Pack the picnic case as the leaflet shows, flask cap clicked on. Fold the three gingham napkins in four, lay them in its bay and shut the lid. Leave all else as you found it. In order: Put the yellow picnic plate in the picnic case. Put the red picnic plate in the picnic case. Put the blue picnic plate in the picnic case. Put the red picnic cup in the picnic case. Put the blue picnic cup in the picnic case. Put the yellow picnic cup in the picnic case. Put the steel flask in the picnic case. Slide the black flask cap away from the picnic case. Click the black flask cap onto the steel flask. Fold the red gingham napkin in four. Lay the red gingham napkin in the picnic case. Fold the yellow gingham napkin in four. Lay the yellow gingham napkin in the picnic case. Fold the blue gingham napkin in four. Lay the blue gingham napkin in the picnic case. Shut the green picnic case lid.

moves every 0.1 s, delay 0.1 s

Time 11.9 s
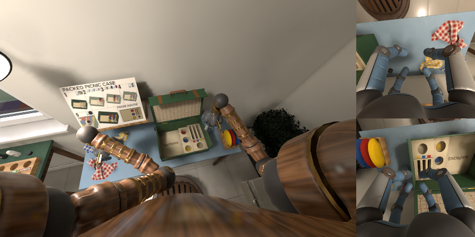C557 R561689358500600500421500561034t500473679i527500679m500527679r473500679e612654275 L398692310500600500439500421065t500542679i542500679m500458679r458500679e482658267

B506442514
B506444513
B506447512
B506451511
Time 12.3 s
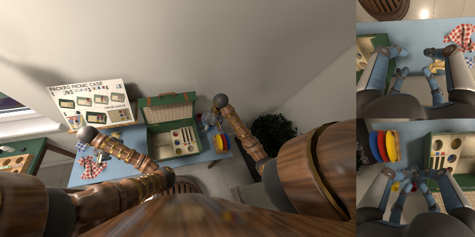C557 R560689358500600500421500561034t500473679i527500679m500527679r473500679e612654275 L398692310499600500439499421065t500542679i542500679m500458679r458500679e482657267

B505455511
B504460510
B504466508
B503473506
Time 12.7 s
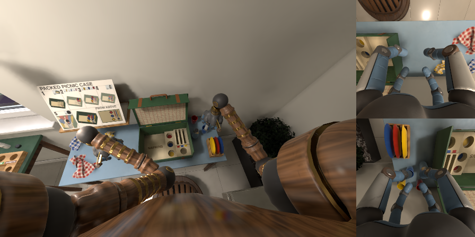C557 R560689358500600500421500561034t500473679i527500679m500527679r473500679e612654275 L397692310499600500439499421065t500542679i542500679m500458679r458500679e483658267

B502480505
B501487503
B501494501
hold
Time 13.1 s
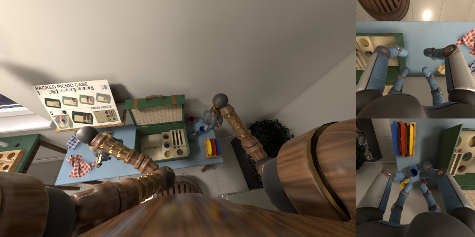C557 R560689358500600500421500561034t500473679i527500679m500527679r473500679e614654276 L397692310499600500439499421065t500542679i542500679m500458679r458500679e484658267

hold
hold
hold
hold
